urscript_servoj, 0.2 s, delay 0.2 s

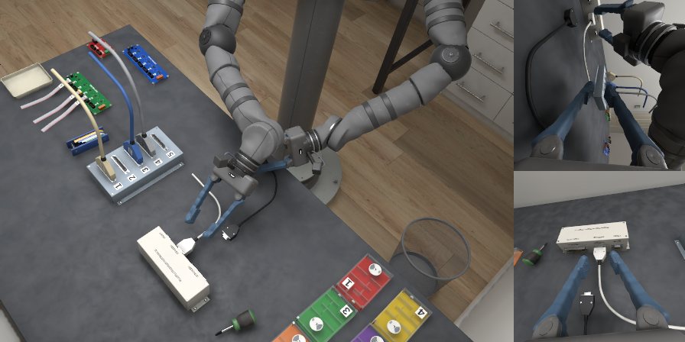R joints 53 10 -48 56 12 -84 -82, 814 -245 71, 69 -47 -55, -57 -82 -1, 42. L joints 69 16 -111 76 -88 -24 68, 617 -159 65, 44 -88 -16, -21 -28 94, 22. Camera 1351 -134 1073, -58 0 -82, -11 99 8
servoj([0.9279, 0.1669, -0.8332, 0.9719, 0.2147, -1.4727, -1.4302]) # right
rq_move(169) # right
servoj([1.2076, 0.2800, -1.9350, 1.3275, -1.5300, -0.4177, 1.1805]) # left
rq_move(210) # left

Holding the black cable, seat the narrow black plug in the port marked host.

servoj([0.9140, 0.0606, -0.7696, 0.9830, 0.2447, -1.6573, -1.3559]) # right
rq_move(156) # right
servoj([1.2576, 0.3692, -1.9839, 1.6052, -0.7148, -0.5485, 0.3986]) # left
rq_move(181) # left
